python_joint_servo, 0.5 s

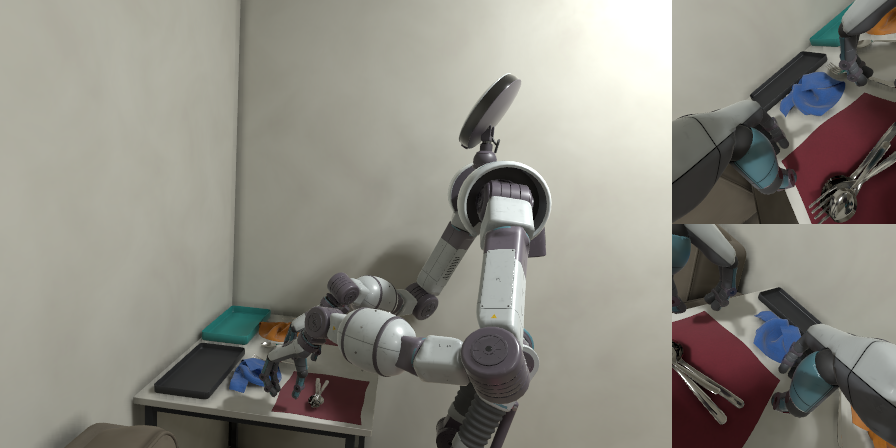R joints 30 11 -50 106 0 -81 39, 565 112 63, 0 -1 -100, 97 24 0, 36, tips 22 28 153, 29 84 155, 6 85 154. L joints 15 54 -26 113 33 -55 29, 567 331 58, 0 0 -100, -99 17 0, 38, tips 22 -27 153, 29 -86 154, 6 -85 154. Torso joints 554. Base. Camera 266 1489 704, 16 -98 -14, -98 -17 6
right.servo_j([0.528, 0.192, -0.864, 1.852, -0.005, -1.415, 0.673])
right.gripper.move(0.036)
right.move_thumb(0.022, 0.028, 0.153)
right.move_index(0.029, 0.084, 0.155)
right.move_middle(0.006, 0.085, 0.154)
left.servo_j([0.266, 0.947, -0.454, 1.965, 0.576, -0.956, 0.507])
left.gripper.move(0.038)
left.move_thumb(0.022, -0.027, 0.153)
left.move_index(0.029, -0.086, 0.154)
left.move_middle(0.006, -0.085, 0.154)
torso.move(0.554)
base.move(0.000, 0.000, 0.000)

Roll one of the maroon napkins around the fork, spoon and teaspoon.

right.servo_j([0.539, 0.143, -0.882, 1.800, -0.036, -1.412, 0.691])
right.gripper.move(0.026)
right.move_thumb(0.021, 0.033, 0.153)
right.move_index(0.030, 0.083, 0.155)
right.move_middle(0.005, 0.082, 0.154)
left.servo_j([0.266, 0.950, -0.458, 1.961, 0.584, -0.944, 0.491])
left.gripper.move(0.028)
left.move_thumb(0.022, -0.033, 0.153)
left.move_index(0.029, -0.082, 0.154)
left.move_middle(0.006, -0.081, 0.154)
